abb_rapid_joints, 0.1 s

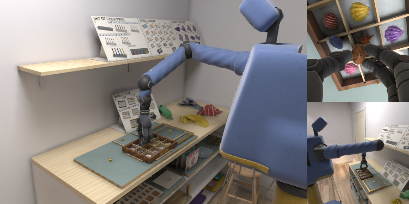R joints 97 23 -115 109 -67 -2 20, 681 -37 88, 1 0 -100, -90 44 -1, 18, tips 0 -21 176, 15 20 178, -15 19 178. Torso joints 782. Base. Camera -80 1105 772, 50 -81 -30, -85 -53 3
MoveAbsJ [97.2,22.9,-115.2,108.8,-66.5,-1.7,20.5], vmax, fine, tool0;
g_MoveTo 17.6;
Set_thumb [0.0,-21.0,176.3];
Set_index [15.2,19.7,177.7];
Set_middle [-15.2,18.5,178.0];
Set_torso [782.0];
Set_base [0.0,0.0,0.0];

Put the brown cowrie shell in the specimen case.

MoveAbsJ [98.6,26.7,-117.1,116.4,-65.5,-3.5,12.9], vmax, fine, tool0;
g_MoveTo 2.7;
Set_thumb [0.0,-16.6,174.6];
Set_index [15.2,17.3,176.6];
Set_middle [-15.2,14.7,176.5];
Set_torso [778.9];
